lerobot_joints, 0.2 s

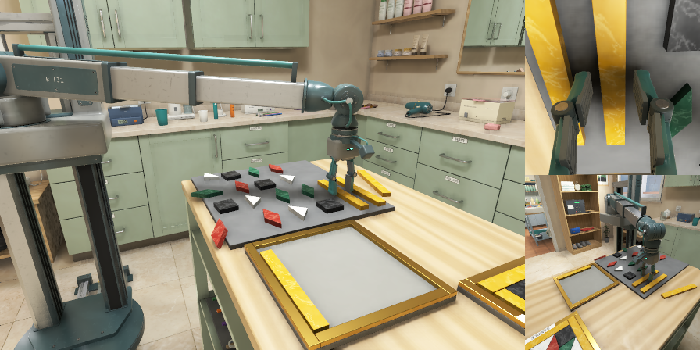R joints -63 85 187 239 0 -85 62, 454 785 35, 0 0 -100, 1 -100 0, 39. Torso joints 671. Base. Camera 1094 316 346, -88 34 -33, 37 93 -3
{"j1.pos": -62.7, "j2.pos": 85.0, "j3.pos": 186.9, "j4.pos": 239.1, "j5.pos": 0.1, "j6.pos": -84.9, "j7.pos": 62.2, "grip.pos": 41, "t1.pos": 670.6, "forward.pos": 0.0, "left.pos": 0.0, "turn_left.pos": 0.0}

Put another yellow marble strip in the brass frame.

{"j1.pos": -62.7, "j2.pos": 85.0, "j3.pos": 187.0, "j4.pos": 239.2, "j5.pos": 0.1, "j6.pos": -84.9, "j7.pos": 62.2, "grip.pos": 15, "t1.pos": 670.6, "forward.pos": 0.3, "left.pos": 0.0, "turn_left.pos": 0.0}
